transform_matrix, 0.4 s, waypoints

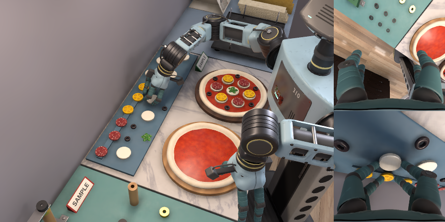R 522 -268 35, 41 -6 -91, 16 99 0, 43, tips 18 -28 131, 19 31 131, -19 19 129, -19 -19 129. L 417 317 266, 0 0 -100, 0 -100 0, 112, tips 19 66 131, 19 -66 131, -19 -66 131, -19 66 131. Base. Camera 676 659 964, -16 -66 -73, -98 22 2
right matrix: -0.897 0.156 0.413 0.522 0.142 0.988 -0.064 -0.268 -0.418 0.002 -0.909 0.035; gripper: 0.043; thumb: 0.018 -0.028 0.131; index: 0.019 0.031 0.131; middle: -0.019 0.019 0.129; ring: -0.019 -0.019 0.129
left matrix: 1.000 0.001 -0.003 0.417 0.001 -1.000 -0.001 0.317 -0.003 0.001 -1.000 0.266; gripper: 0.112; thumb: 0.019 0.066 0.131; index: 0.019 -0.066 0.131; middle: -0.019 -0.066 0.131; ring: -0.019 0.066 0.131
base: 0.000 0.000 0.000

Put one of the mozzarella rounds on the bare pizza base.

right matrix: -0.897 0.155 0.415 0.521 0.142 0.988 -0.063 -0.268 -0.420 0.002 -0.908 0.053; gripper: 0.028; thumb: 0.018 -0.024 0.131; index: 0.019 0.025 0.131; middle: -0.019 0.019 0.130; ring: -0.019 -0.019 0.130
left matrix: 1.000 0.001 -0.001 0.417 0.001 -1.000 -0.001 0.317 -0.001 0.001 -1.000 0.267
